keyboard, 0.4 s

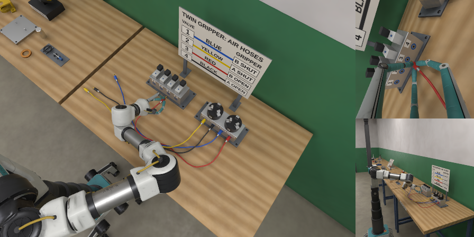R -74 1066 545, 55 62 56, -43 79 -44, 11, tips 0 -10 198, 10 5 198, -12 6 198. Camera 1998, 0 92 38, 100 -1 0

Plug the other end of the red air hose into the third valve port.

> d6 w8 i1 q4 l1 x11 thumb 1 2 -1 index 2 -1 1 middle -4 -3 2
